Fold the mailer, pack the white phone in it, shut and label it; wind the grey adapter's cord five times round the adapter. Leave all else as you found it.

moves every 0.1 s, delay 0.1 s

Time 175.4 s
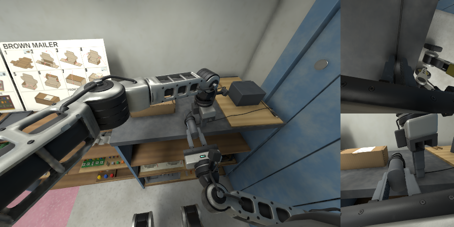C546 R523597317487500599599507513030e599594241 L537606332514599501512500401014e468544294

R500500500493500556500
R500499500493500556500e497502492
R500499500493500557500
R500501500494499553500
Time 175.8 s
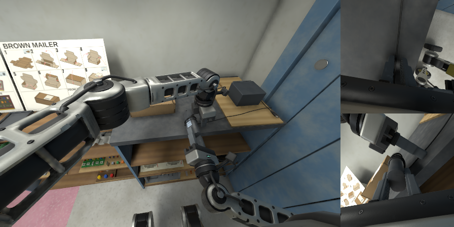C546 R523597317488500599560580507030e597595236 L537606332514599501512500401014e468544294

R500508500497500532500
R500513500499500511500
R500510500500500502500
R500504500500500501540
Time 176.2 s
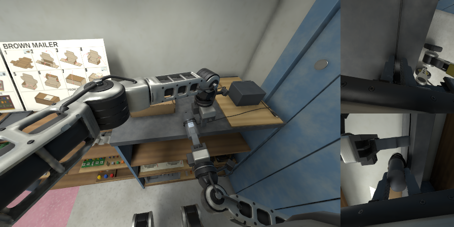C546 R523601317487500599524597503030e596596234 L537606332514599501512500401014e468544294

R500501500500500500540
R500501500500500500531
hold
hold
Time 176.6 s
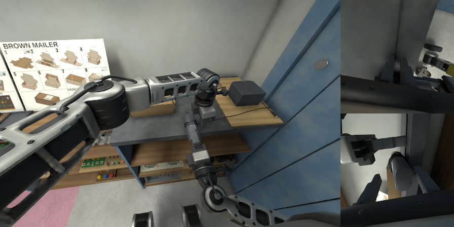C546 R523602317487500599524597503078e596596234 L537606332514599501512500401014e468544294

hold
R500500500500500496500e502499504
R500500500503500477500e503498506
R501501500505500458500
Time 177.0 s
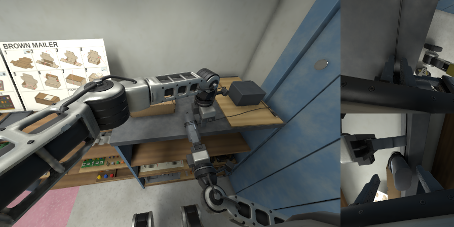C546 R523602317487500599530595504078e597596236 L537606332514599501512500401014e468544294

R501501499506500449500
R501501499507500447500e504498507
R501501499507500446500
R501501499507500446500
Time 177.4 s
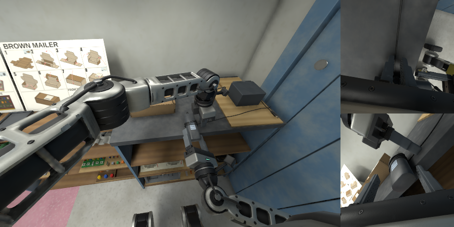C546 R523602317487500599582556511078e598595237 L537607332514599501512500401014e468544294

R500501499507500447500e503498507
R500500500507500447500
R500500501507500447500
R501500500507500447500e502498508
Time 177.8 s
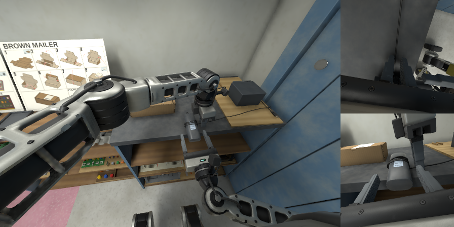C546 R523602316487500599594468512078e599594241 L537606332514599501512500401014e468544294

R500500500507500447500
R500500501507500447500
R500501501507500447500
R500500500507500447500e501498509
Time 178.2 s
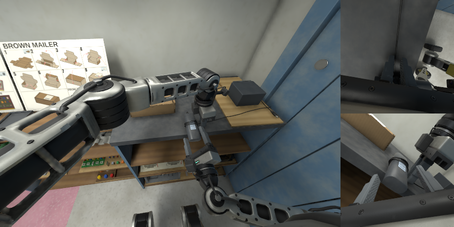C546 R524602316487500599542409506078e600593244 L537606332514599501512500401014e468544294

R500500500507500447500
R500500500507500447500
R500500500507500446500
R500500500507500446500e501497509
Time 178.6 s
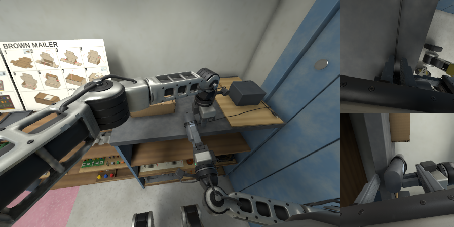C546 R523602316487500599464407496078e601592247 L537606332514599501512500401014e468544294

R500500501507500447500
R500501501507500447500
R500500500507500447500
R500500500507500451500
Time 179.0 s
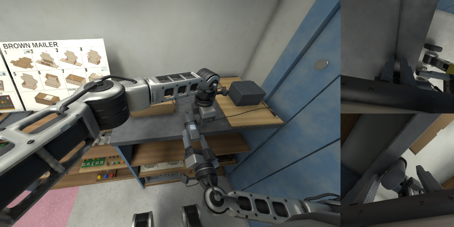C546 R523602316487500599408463488078e601591250 L537606332514599501512500401014e468544294

R500500500505500469500
hold
hold
hold
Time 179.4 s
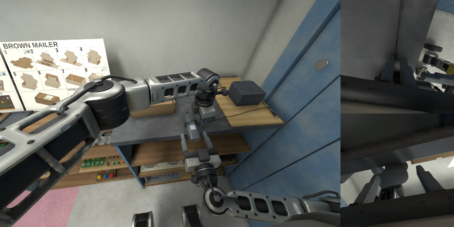C546 R523602316487500599401500487078e601591251 L537606332514599501512500401014e468544294

R501500501502499479500e503496507
R501500502505498458500
R502500502507498451500
R502500502508498451500
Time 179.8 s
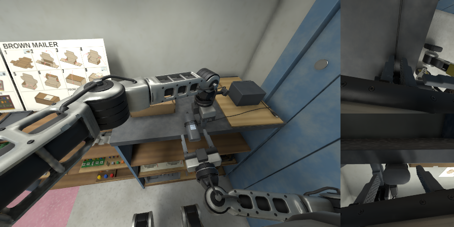C546 R524602317485500599409539486078e603589253 L537606332514599501512500401014e468544294

R502500502509498451500
R501501501508498451500e505492510
R501500501508499450500
R500500501508499454500
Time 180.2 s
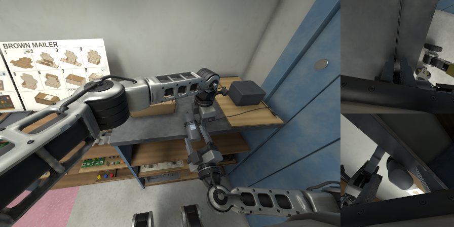C546 R525602317483500599452587492078e604587256 L537606332514599501512500401014e468544294

R500501500505500471500
R500500500502500490460
R500500500500500499460
R500500501500500500460
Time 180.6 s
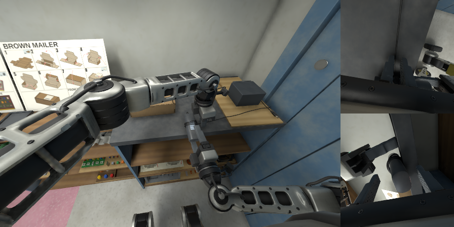C546 R525602317482500598495600499061e604586258 L537606332514599501512500401014e468544294

R500500501500500500460
R500500500500500501463
hold
R499500500
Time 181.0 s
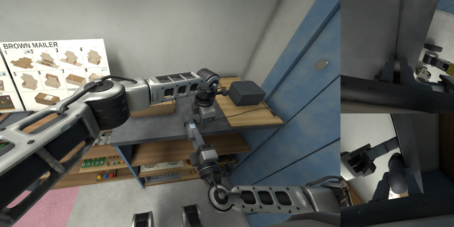C546 R525602317482499598494600500030e604586258 L537607332514599501512500401014e468544294

R498495500499503500500
R496489500499505504500
R496489500497504523500 L500501501
R498493500495501545500
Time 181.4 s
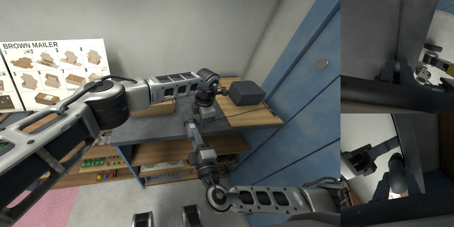C546 R524600317487501599488599498030e602589257 L537606332514599501512500401014e468544294

R499496500494500554500e500502494 L500501502
R499496500494500556500e500502495
R499496500494500556500e499503493 L500501502
R499497500494500556500e499504491
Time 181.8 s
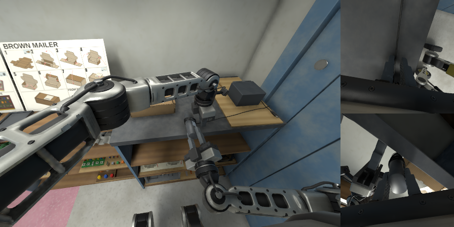C546 R523598317487500599420559490030e601590254 L537606332514599501512499401014e468544294

R500498500494500556500 L500501502501500499500
R500499500493500556500
R500499500493499556500 L499501502
R500499500493500556500e499502493
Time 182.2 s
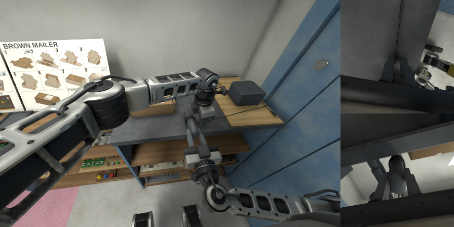C546 R523598317487500599403478488030e601592249 L537606333515599502513500401015e467544294

R500499500493500556500 L499501502
R500500500493500556500
R500500500494500556500 L500501502
R500500500494500556500e498503493
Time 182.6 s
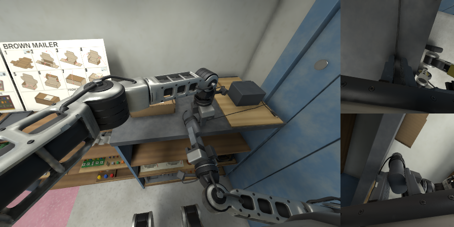C546 R523598317487500599443418493030e600592247 L536607333515599502513500401015e467544294

R499499500493499557500 L500501502500500499500
R500499500493499557500
R500499500493500556500
R500499500493500556500e497502493
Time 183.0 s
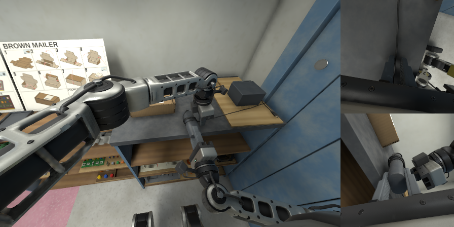C546 R523598317487500599535406504030e599594242 L536606334515599502513500401014e467544294

R500499500493499556500
R500500500493499556500
R500500500493500556500
R500500500493500556500e497503493
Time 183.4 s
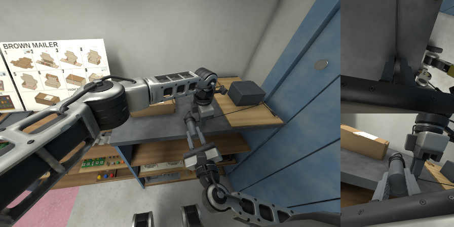C546 R523598317487500599593465512030e598595238 L536607334515599502513500401014e467544294

R500499500493500556500
R500499500493499556500
R500499500494499556500e497501492
R499499500494500557500
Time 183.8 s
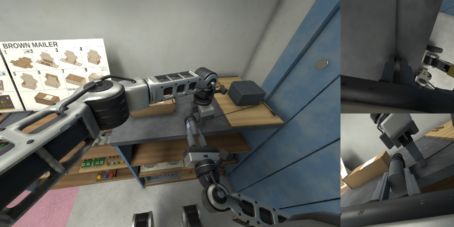C546 R523597317487500599587547511030e597596234 L536606334515599502513500401014e467544294

R499500500493500557500
R500501500493499552500e497501493
R500507500496499532500
R500513500499500512500
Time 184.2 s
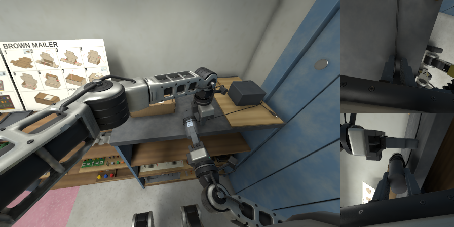C546 R523598317487500599534594504030e595596231 L536606334515599502513500401014e467544294

R500511500
R500504500500500500540
R500501500500500500540
R501501500500500500531
